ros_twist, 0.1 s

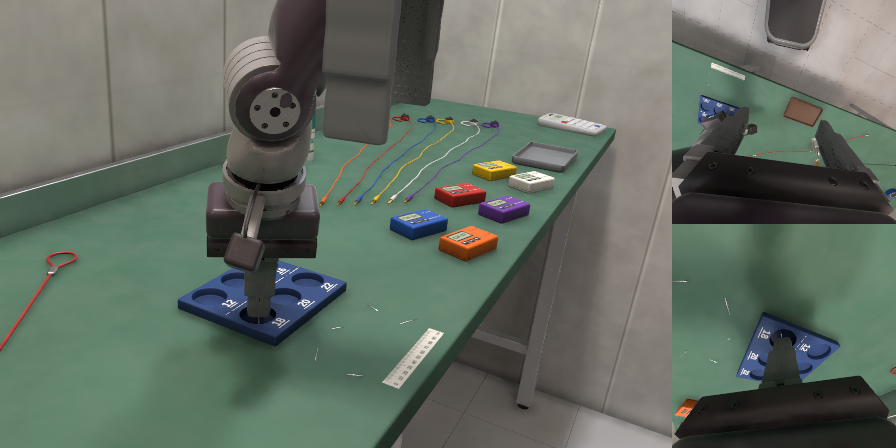R 563 -186 25, 12 -25 -96, 90 44 0, 0. L 414 -3 270, 0 0 -100, 0 100 0, 94. Camera 339 320 330, 27 -89 -37, -95 -31 7

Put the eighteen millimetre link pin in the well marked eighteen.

right_twist: {linear: {x: 0.003, y: 0.003, z: -0.001}, angular: {x: 0.00, y: 0.00, z: 0.00}}
right_gripper: {position: 0.000}
left_twist: {linear: {x: 0.000, y: 0.000, z: 0.000}, angular: {x: 0.00, y: 0.00, z: 0.00}}
left_gripper: {position: 0.094}
